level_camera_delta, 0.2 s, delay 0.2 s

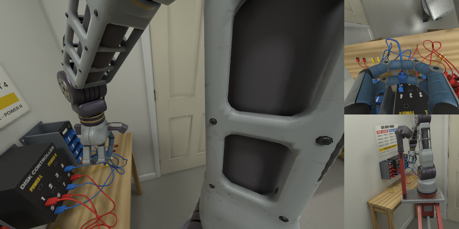R -236 340 288, -9 100 0, 13 2 -99, 0, tips 18 -5 129, 18 5 129, -18 15 131, -18 -13 129. Base. Camera 1414, 0 51 86, 100 0 0

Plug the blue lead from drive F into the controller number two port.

R456536448503488503500t500515488i500476481m500472480r500525483 B500500500
